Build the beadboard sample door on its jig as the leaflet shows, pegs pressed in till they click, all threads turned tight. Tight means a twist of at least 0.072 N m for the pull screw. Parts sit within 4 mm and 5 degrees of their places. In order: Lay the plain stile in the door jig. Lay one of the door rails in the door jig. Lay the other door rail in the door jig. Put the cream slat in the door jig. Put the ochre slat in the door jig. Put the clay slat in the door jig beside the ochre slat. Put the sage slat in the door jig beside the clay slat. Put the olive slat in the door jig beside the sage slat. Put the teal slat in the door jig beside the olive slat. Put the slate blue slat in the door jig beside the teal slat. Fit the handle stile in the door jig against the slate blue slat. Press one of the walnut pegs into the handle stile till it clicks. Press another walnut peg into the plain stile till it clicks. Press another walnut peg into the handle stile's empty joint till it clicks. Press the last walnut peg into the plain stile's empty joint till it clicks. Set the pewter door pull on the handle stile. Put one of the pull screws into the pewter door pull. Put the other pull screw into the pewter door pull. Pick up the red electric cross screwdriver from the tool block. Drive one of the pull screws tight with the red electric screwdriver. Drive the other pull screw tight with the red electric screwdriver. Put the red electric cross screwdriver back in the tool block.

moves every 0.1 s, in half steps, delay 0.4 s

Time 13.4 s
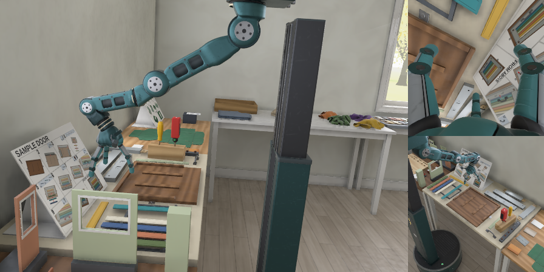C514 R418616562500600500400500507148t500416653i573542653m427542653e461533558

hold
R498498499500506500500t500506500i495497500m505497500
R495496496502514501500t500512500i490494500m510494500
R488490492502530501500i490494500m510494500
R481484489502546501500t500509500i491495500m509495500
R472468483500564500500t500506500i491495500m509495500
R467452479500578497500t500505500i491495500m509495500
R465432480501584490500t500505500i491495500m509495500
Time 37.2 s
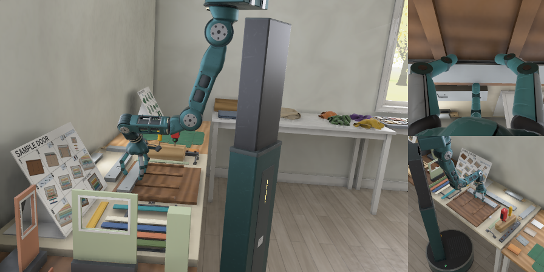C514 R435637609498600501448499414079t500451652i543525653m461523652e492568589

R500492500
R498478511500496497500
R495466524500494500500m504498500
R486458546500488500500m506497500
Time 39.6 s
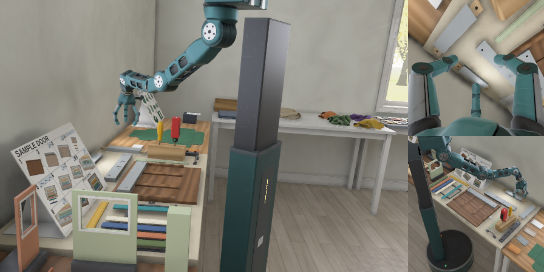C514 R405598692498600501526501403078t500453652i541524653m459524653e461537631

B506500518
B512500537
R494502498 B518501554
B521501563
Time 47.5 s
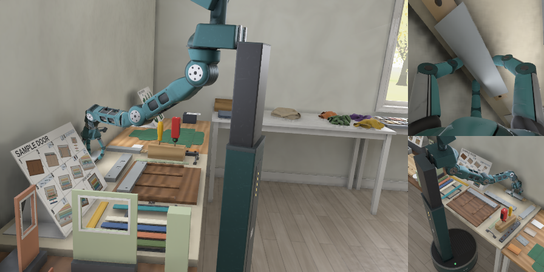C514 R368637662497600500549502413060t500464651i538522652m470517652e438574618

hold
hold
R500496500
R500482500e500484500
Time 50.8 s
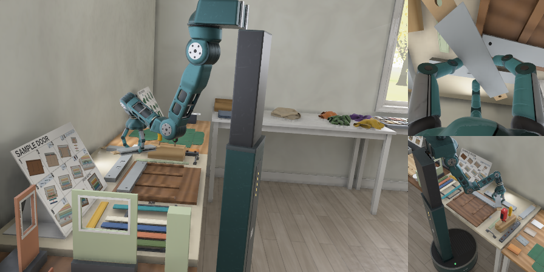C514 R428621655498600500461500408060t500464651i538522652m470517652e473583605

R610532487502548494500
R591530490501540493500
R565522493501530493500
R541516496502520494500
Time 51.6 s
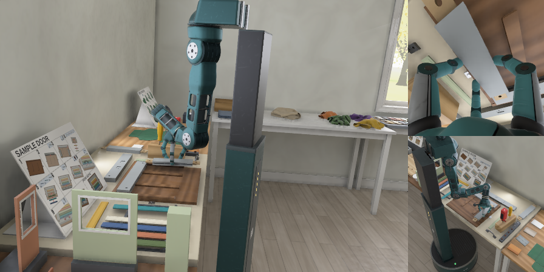C514 R472632649503600502412504452060t500464651i538522652m470517652e497589591

R499502502
R499508502
R499514502
R499518502
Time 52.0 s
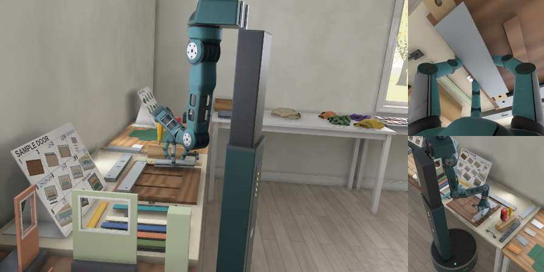C514 R474633649505600502411505454060t500464651i538522652m470517652e498589590

R496514502
R493508502
R489502504
R487500502
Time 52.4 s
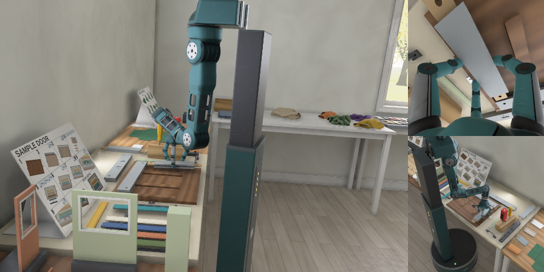C514 R474635649505600502411505454060t500464651i538522652m470517652e498589590

R484500500499500502500
R484500500
R482498500
R479498500
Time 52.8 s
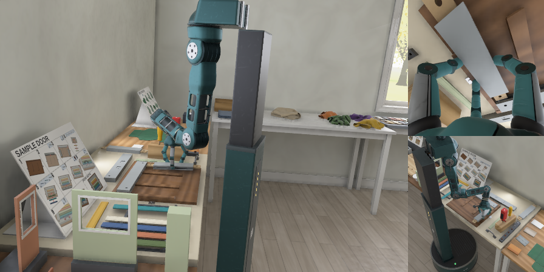C514 R472637650505600502411505454060t500464651i538522652m470517652e497589591

R477500501
R477500501
R480500501500500503500
R483500501
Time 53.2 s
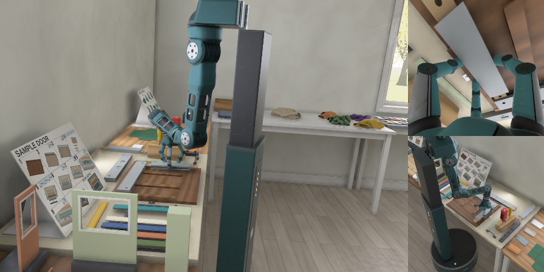C514 R469636650504600502411505454060t500464651i538522652m470517652e495589593

R487500499
R492500501
Rt500501500i491495498m502499499
R497500500t500494501i497498500m494503501
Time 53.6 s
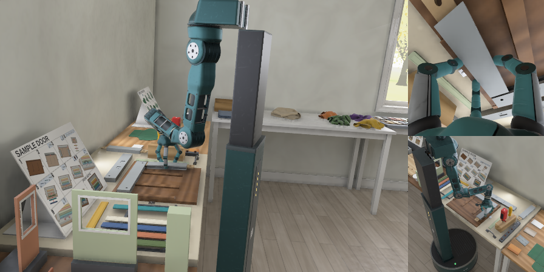C514 R464637650504600502411504454060t500464651i539522652m471517651e493588595

Rt500489501i502501500m489506501
Rt500489501i502501500m488507501
Ri502501500m488507501
Rm491505501
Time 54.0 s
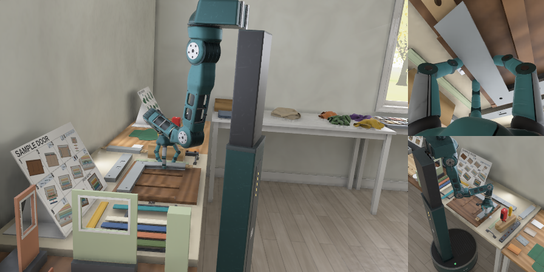C514 R463637650503600502411504454060t500464651i539522652m470517651e492588595

Rt500499500m493504501
Rt500501500
Rt500501500
hold
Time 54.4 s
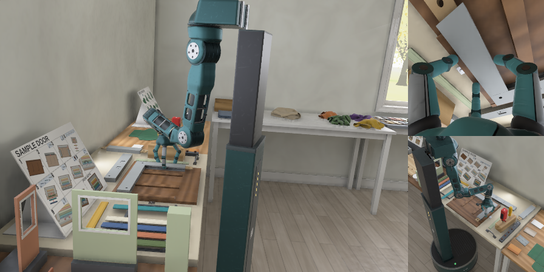C514 R463637650503600502411504454077t500452653i541523652m460523652e492588595

Rm497502500
hold
Rm498501500
R500496500
R499488502500498500500
R492474509500494500500m501499500
R481460518502490501500m503498500
R464446532500482503500
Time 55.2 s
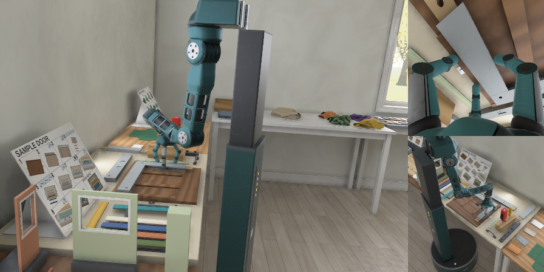C514 R463636650503600502411504454080t500453653i541524653m457525652e492588595

R446436546500472503500
R428432562500464500500
R417430571500460500500
R414428574500460500500
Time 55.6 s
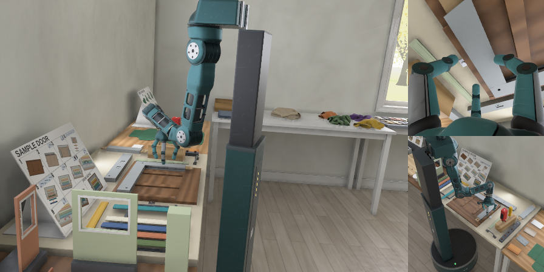C514 R460630653502600503414503450079t500453653i541524653m457525652e491588597

R414428574500462500500
R415432579500462500500
R416434584497462500500
R417438589497462500500
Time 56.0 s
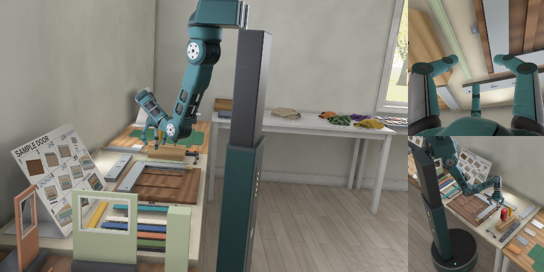C514 R445616666501600502430502429078t500453653i541524653m459524653e479584608

R418442593499462502500
R421448596497464503500
R424448596497464503500
R429454587497466503500
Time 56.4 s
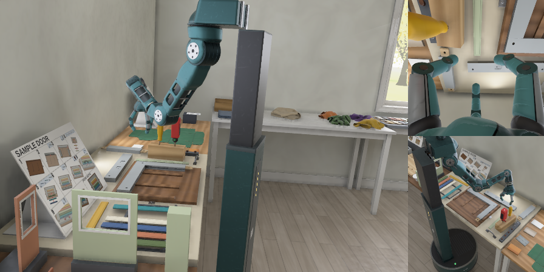C514 R428602683501600501452501412078t500453653i541524653m459524653e464573623

R438460576497470503500
R457474555497480503500
R473482534500488503500
R487494515500494503500
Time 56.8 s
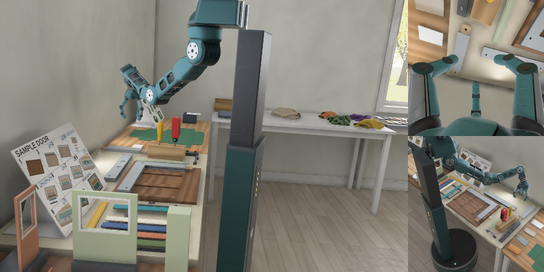C514 R412591702501600498477499403078t500453653i541524653m459524653e452554638

R495498506
hold
hold
hold
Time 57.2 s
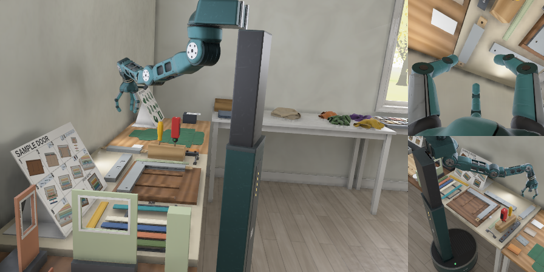C514 R404585713500600497490497401078t500453653i541524653m459524653e446533648

hold
R500504500
R500510500e500510500
R501520498e500524500
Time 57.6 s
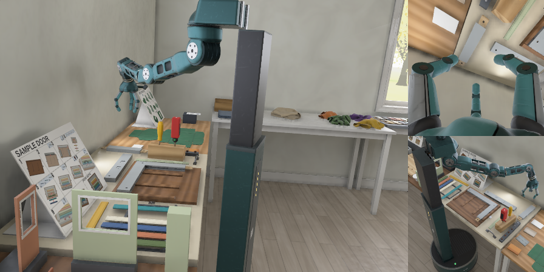C514 R403585713500600497491497401078t500453653i541524653m459524653e446532648

R501532498e500536500
R500544500e500540500
R499552502e500544500
R500552500e500546500
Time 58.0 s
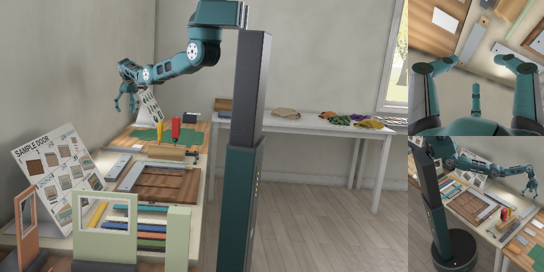C514 R403587713500600497490497401078t500453653i541524653m459524653e446532648

R500548500e500544500
R500542500e500544500
R500542500e500544500
R500544500e500544500
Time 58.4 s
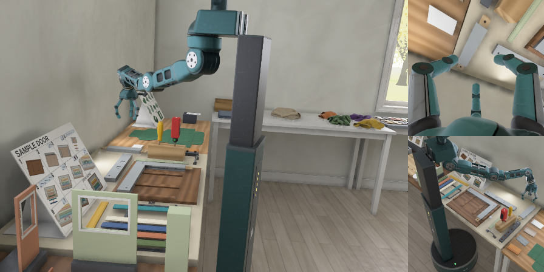C514 R403597713500600497490497401078t500453653i541524653m459524653e446541648

R500546500e500544500
R500544500e500544500
R500540500e500542500
R500540500e500542500
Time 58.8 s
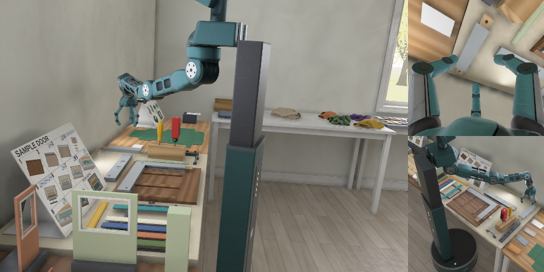C514 R404606713500600497490497401078t500453653i541524653m459524653e446550648

R500542500e500544500
R500542500e500544500
R498544499e500544500
R498544499e500544500
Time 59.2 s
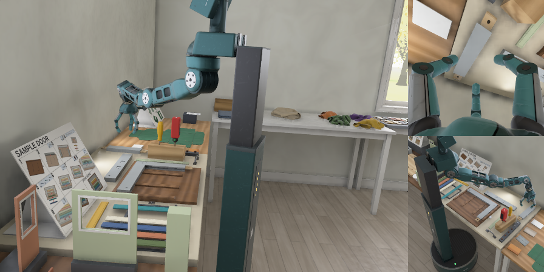C514 R404615713500600497490497401078t500453653i541524653m459524653e446559648

R500544500e500544500
R500542500e500544500
R500540500e500544500
R500534500e500544500
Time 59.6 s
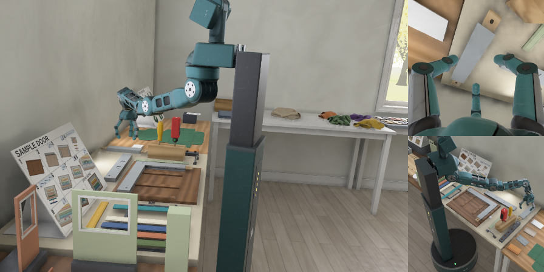C514 R403624713500600497490497401078t500453653i541524653m459524653e446568648

R500524500e500534500
R500512500
hold
hold
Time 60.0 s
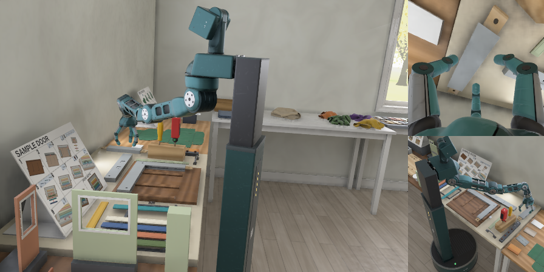C514 R403633713500600497490497401078t500453653i541524653m459524653e446577648

hold
R501506498
R500512500
R498516499
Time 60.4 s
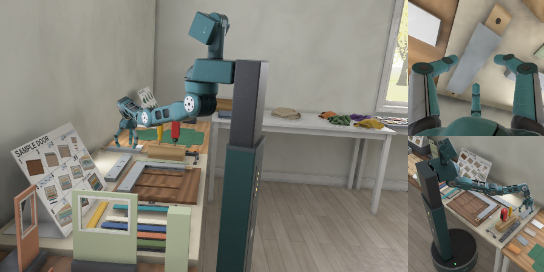C514 R403635713500600497490497401078t500453653i541524653m459524653e446581648

R498518499
R500520497
R498518499
R500514500
